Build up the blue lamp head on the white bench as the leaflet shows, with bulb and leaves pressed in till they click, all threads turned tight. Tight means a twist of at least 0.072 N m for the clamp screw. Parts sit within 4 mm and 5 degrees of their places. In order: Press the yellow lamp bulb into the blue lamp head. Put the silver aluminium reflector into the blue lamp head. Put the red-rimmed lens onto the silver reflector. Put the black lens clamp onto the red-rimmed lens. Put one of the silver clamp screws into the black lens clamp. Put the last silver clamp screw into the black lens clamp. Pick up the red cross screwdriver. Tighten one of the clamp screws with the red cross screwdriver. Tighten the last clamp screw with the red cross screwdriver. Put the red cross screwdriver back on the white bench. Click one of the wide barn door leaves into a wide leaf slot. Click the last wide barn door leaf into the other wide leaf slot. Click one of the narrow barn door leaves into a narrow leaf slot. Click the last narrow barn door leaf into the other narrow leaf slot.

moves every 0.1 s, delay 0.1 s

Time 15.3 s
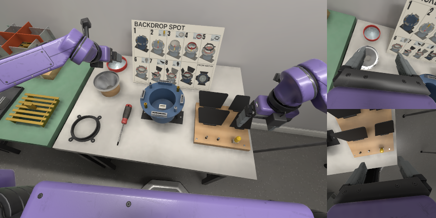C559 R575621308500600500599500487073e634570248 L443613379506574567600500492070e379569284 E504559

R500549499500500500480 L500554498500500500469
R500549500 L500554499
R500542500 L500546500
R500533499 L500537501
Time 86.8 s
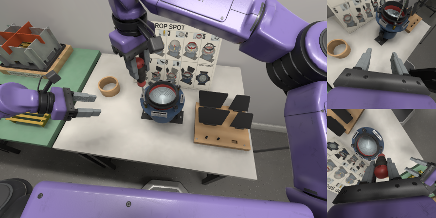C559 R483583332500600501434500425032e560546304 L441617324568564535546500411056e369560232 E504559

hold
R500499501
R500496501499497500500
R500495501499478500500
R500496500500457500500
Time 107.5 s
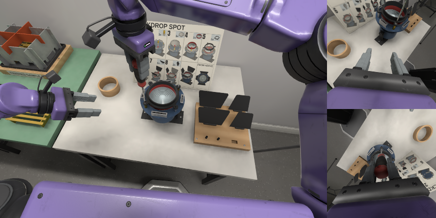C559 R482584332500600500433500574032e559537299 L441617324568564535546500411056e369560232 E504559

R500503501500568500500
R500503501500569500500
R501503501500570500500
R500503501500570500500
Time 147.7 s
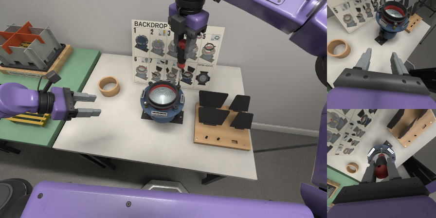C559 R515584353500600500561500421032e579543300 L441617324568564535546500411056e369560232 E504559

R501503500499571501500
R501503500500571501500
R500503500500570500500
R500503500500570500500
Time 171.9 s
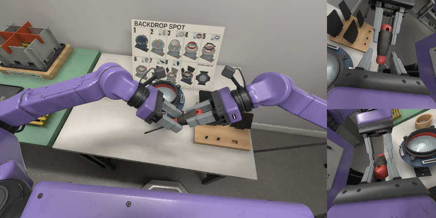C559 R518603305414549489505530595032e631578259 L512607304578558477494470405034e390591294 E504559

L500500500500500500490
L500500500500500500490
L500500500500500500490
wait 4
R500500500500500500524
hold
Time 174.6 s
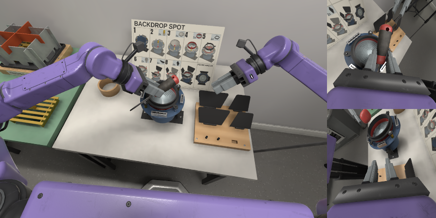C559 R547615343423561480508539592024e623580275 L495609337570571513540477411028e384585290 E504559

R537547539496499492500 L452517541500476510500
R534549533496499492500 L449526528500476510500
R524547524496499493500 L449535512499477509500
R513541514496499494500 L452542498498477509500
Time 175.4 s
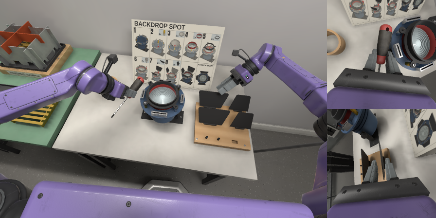C559 R561639358431568473511546588024e608585291 L465631346538583540583489445028e376582278 E504559

R500500500 L475556473495476508500e498514491
L478558475495477508500
L484556480495478507500
L489552485496482507500
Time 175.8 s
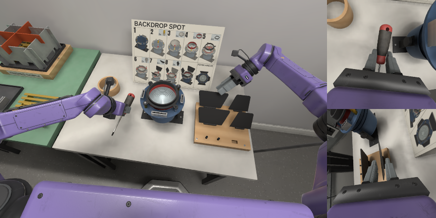C559 R561639358432568474511546588024e608585291 L457650338519588543595495470028e374586274 E504559

L494541491497487505500
L496529495
L498516498499497501500
hold
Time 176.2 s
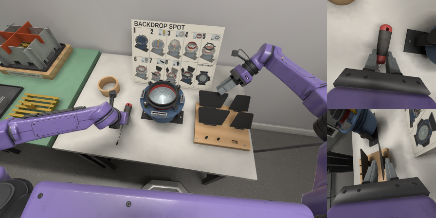C559 R561639358432568474511546588024e608585291 L455663335508591542599499484028e377591277 E504559

L500502499
hold
hold
hold
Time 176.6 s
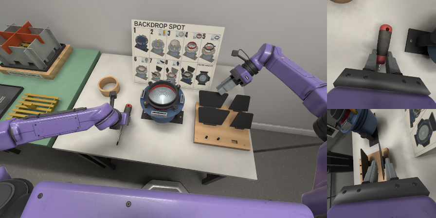C559 R561639359431568474511546588024e608585291 L455663335508590542599499484028e377592277 E504559

L500500500500500500500
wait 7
L500500500500500500513
hold
hold
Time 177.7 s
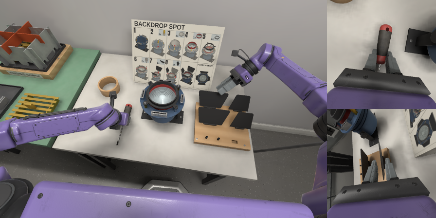C559 R561639358432568474511546588024e608585291 L455663335508590542599499484040e377591277 E504559

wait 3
R494506498 L500489497499500500500
R488511495500501500500 L498477496500501500500
R483516493 L495462500502504499500
R483516493 L491452508505509499500
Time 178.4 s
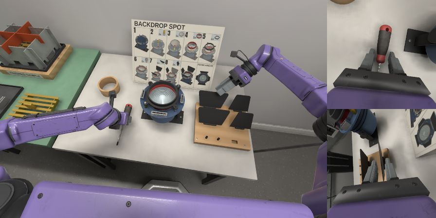C559 R559641358432568473511546588024e608585291 L454661334508590542599499484041e377590276 E504559

R485515494 L484446519508513498500
R488511496 L478444528510517497500
R493507497 L471444532511518496500
L467444533512519496500
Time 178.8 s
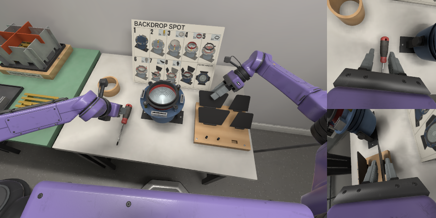C559 R554646356431568474512546588024e608588290 L450644339515587547596499472041e372582269 E504559

R499501499 L463444528512519495500
R500500500500500500476 L460444523511519494500
L456445515510518494500
L453447508510518493500
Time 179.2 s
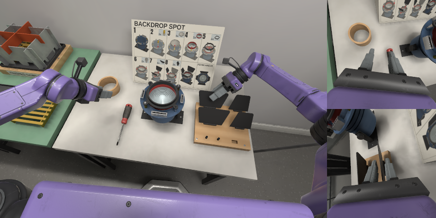C559 R553647355431568474512546588010e608588290 L439626348530580553587499452041e368574256 E504559

L452451497510518493500e499485455
L452457488510518492500
L458468482509517493500
L466480481507514494500
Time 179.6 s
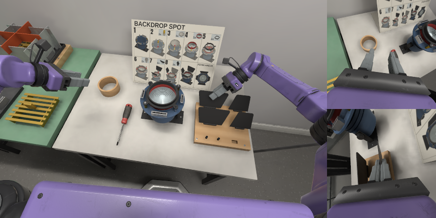C559 R553647356431568474512546588006e608588290 L423610349546571553576500435041e367569241 E504559

L480491486504509496500
L490498492
L498500497500502499500
hold
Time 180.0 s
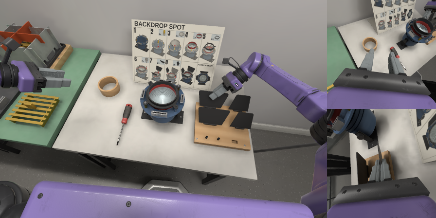C559 R554647356431568474512546588006e608588290 L414604344556564552568501426041e368568233 E504559

hold
hold
R500491500
R499481501
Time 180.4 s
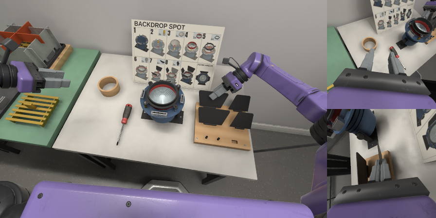C559 R553647356431568474512546588006e608588290 L414604343557564551567500426041e368568233 E504559

R495468507501500500500
R490462513502500500500
R481456523503500500500
R473454529504500499500
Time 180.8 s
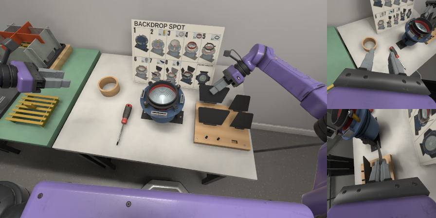C559 R552637358431568475512545589006e608585291 L414604343557565551567500426041e368568233 E504559

R466454531504500499500
R460455530505500499500
R456456526505500500500
R452458523505500500500
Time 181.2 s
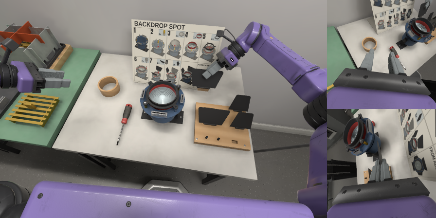C559 R540622368432570478512541591006e600579298 L414605343557565551567500426041e368568232 E504559

R449460516505500500500
R446462510504501499500
R443465502505501499500
R442469494505501500500
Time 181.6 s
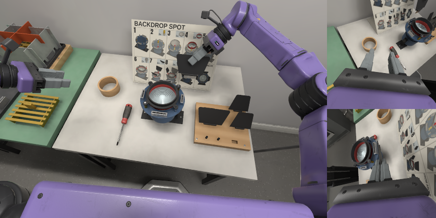C559 R524609373433571481512536592006e589573303 L414605343557565551567500426041e368568232 E504559

R442479486505500500500
R446488480504500500500
R458503481503500500500
R472513485
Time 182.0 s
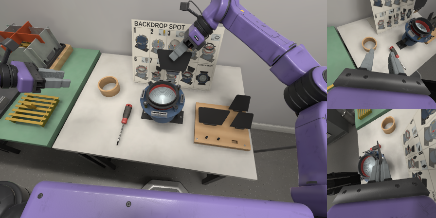C559 R505602368433573485513531594006e585571305 L414605343557565551567500426041e368568233 E504559

R486514491501500501500
hold
hold
hold
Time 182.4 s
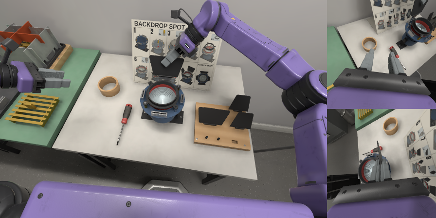C559 R499606365433573486513530595006e585573305 L414605343557565551567500426041e368568232 E504559

hold
R500502499
R500504499
R500506499
R500505499
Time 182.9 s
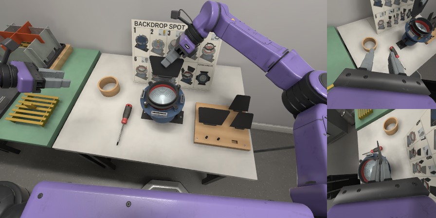C559 R499607365433573486513530595006e586574305 L414605343557565551567500426041e368568233 E504559

hold
R499502498
R499502497
hold
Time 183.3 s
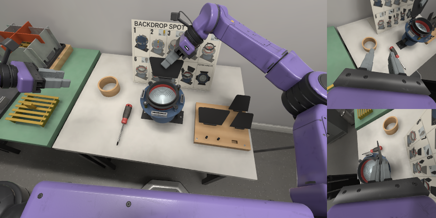C559 R499608365433573487513529595006e586574305 L414604343557565551567500426041e368568233 E504559

R500503501497500500500
R501502504494500501500 L500500500
R501503507490500501500
R501503508488500502500
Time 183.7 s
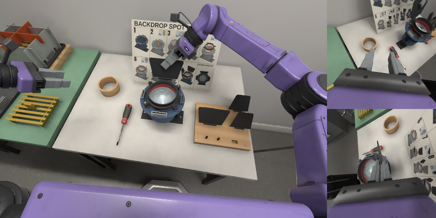C559 R499608365433572485513532594006e585574305 L414604343557565551567500426041e368568233 E504559

R501503507
R501502504495500501500
hold
hold
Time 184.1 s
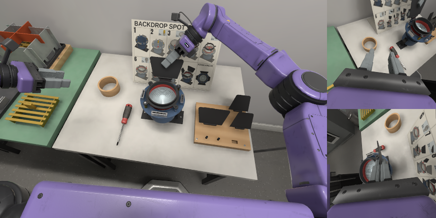C559 R500609367431569477512542590006e579575307 L414605343557565551567500426041e368568232 E504559

R500499499
hold
hold
hold
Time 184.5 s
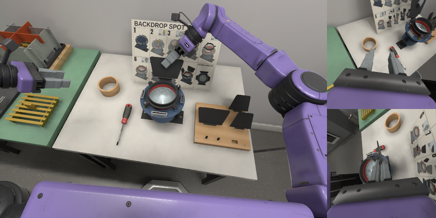C559 R500609367432569477512542590006e579575307 L414605343557565551567500426041e368568232 E504559

R500503500
R500506500
R500509500
R500510500
R500510500
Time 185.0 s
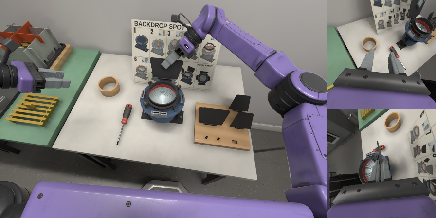C559 R499611367431569477512542590006e578575307 L414605343557565551567500426041e368568233 E504559

R500510500
R500511500
R500510500
R499504500
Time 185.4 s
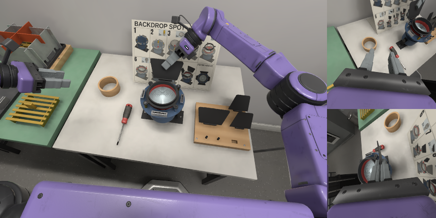C559 R500612368431569477512542590006e578576307 L414605344557564551567500426041e368568233 E504559

R500499500
R500498500
hold
R500498500
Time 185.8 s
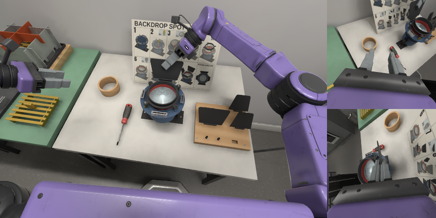C559 R500612367432569477512542590006e579576307 L414605343557565551567500426041e368568232 E504559

hold
hold
R500498500500500500517
hold
hold
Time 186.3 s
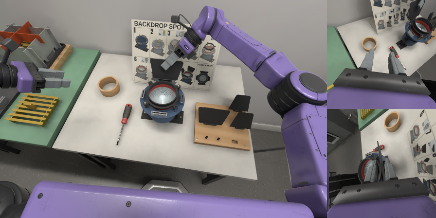C559 R500611367431569477512542590022e578576307 L414604343557565551567500426041e368568233 E504559

hold
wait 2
R509491503
R519481506
R534470511500500499500
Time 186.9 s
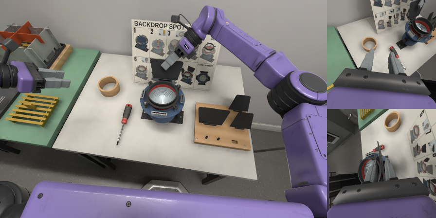C559 R500611367432569477512542590023e578575307 L414605343557565551567500426041e368568233 E504559

R545466513499499497500
R557468514499498496500
R564475510498497495500
R568490501498497494500
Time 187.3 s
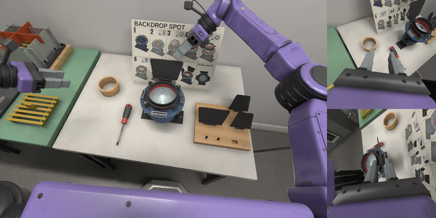C559 R513601371433571476513542590023e579569306 L414605343557565551567500426041e368568233 E504559

R569505491498497494500
R564522478498497494500
R558533468498496494500
R548543460498496494500
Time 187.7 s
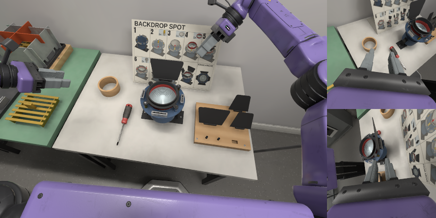C559 R535600370439574473513543589023e588566304 L414605343557564551567500426041e368568232 E504559

R540548456498496494500
R532552453498497494500
R527553451498497494500
R521554450497497495500
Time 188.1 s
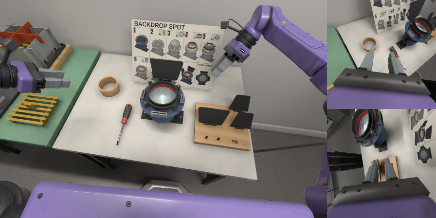C559 R549615358445578470512543589023e606570294 L414605343557565551567500426041e368568233 E504559

R517553452498497495500
R511547458498497496500
R506538467499498496500
R502523480
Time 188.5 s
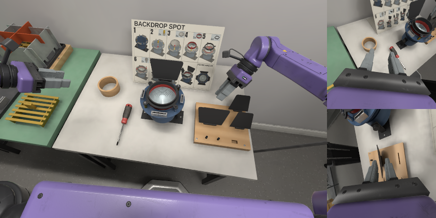C559 R556632342450580467512544589023e616576285 L414604343557565551567500426041e368568233 E504559

R500512490
hold
hold
hold
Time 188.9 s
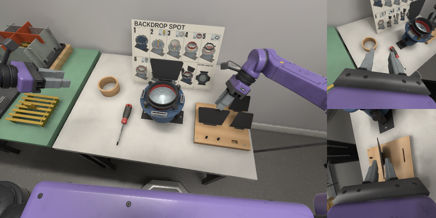C559 R556638337452581466512545589023e619577282 L414605343557565551567500426041e368568233 E504559

hold
R497506497499500500500
R493513493
R489519491
R488519491499500500500
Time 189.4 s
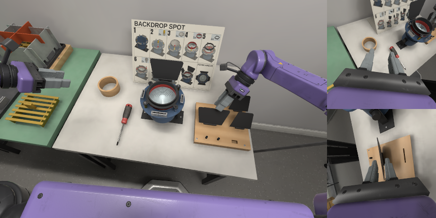C559 R555640336452581465512545588023e618578282 L414605343557565551567500426041e368568233 E504559

R490517492
R492513494
R495508496
hold
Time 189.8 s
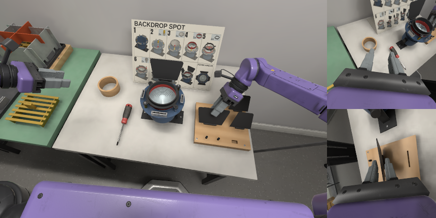C559 R552645333453580464512546588023e618580282 L414605343557565551567500426041e368568233 E504559

hold
R500500500500500500478
hold
hold
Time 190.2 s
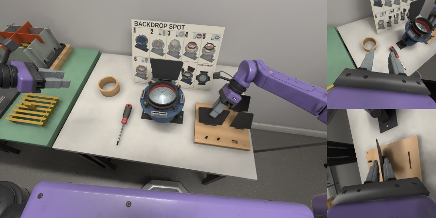C559 R551647333452580464512546588006e618581282 L414605343557565551567500426041e368568233 E504559

hold
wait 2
R500490500
R500481500500502500500
R499473500501507500500
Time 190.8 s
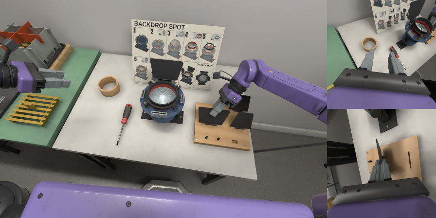C559 R551645333452580464512546588005e618581282 L414605343557565551567500426041e368568232 E504559

R497472499501513500500e513496483
R496471499501519500500
R495471498501522500500
R494471499501524500500
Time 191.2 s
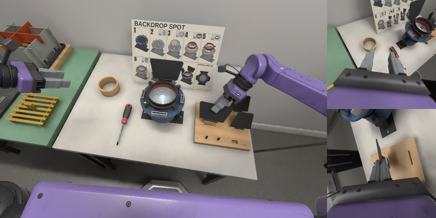C559 R550636333448581473525545586005e622579278 L414605343557565551567500426041e368568233 E504559

R493471498501524500500
R492471497501525500500
R491471495501525500500
R490472495501525499500
